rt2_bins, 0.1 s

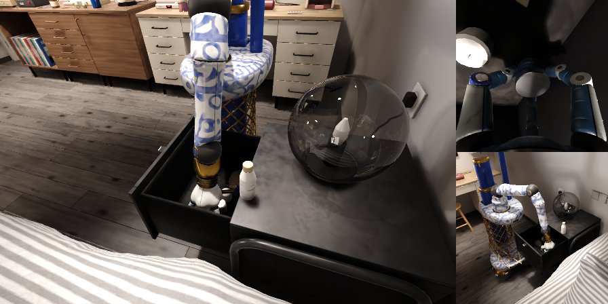R 564 155 43, 30 0 -95, 95 -1 30, 51, tips 0 -33 146, 28 16 146, -31 17 146. Camera 889 367 668, -70 -27 -66, -32 95 -5

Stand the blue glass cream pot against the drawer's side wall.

0 128 128 128 128 128 128 190 128 128 128 128 128 128 128 128 128
